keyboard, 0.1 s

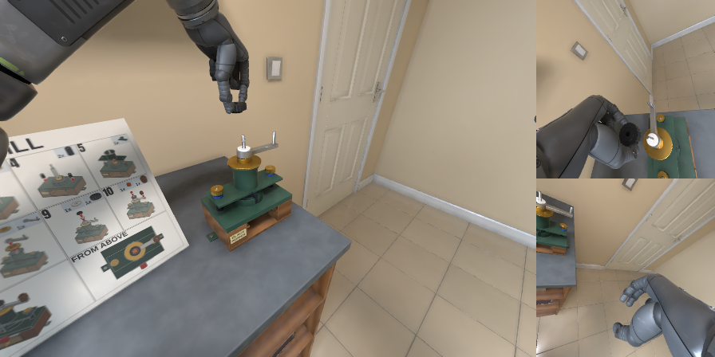R 320 62 187, 0 100 0, -1 0 100, 36, tips 15 21 124, 23 72 125, 6 72 126, -10 40 66, -21 39 60. L -63 72 402, 0 100 0, -34 0 -94, 21, tips 16 -21 124, 15 -70 125, 6 -45 63, -10 -42 56, -22 -42 51. Base. Head 0 17. Camera 366, 0 52 85, 100 0 0

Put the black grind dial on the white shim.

R> x1 L> d2 f7 s1 x15
